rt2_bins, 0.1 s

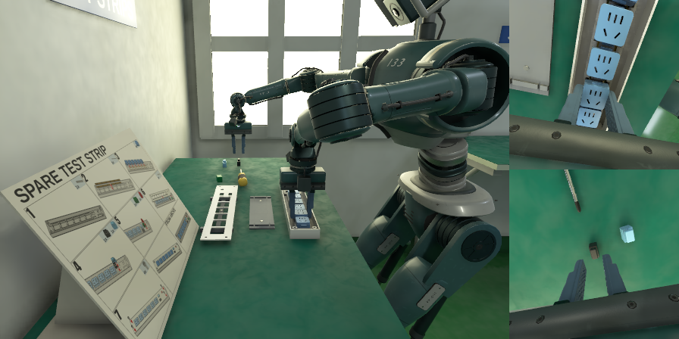R 525 -467 65, 0 0 -100, 100 4 0, 26. L 336 84 33, 0 0 -100, -100 0 0, 33. Base. Camera 453 887 402, 0 -96 -30, -100 0 0

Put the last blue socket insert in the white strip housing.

0 128 128 128 128 128 128 195 128 127 128 128 128 128 255 128 128 128
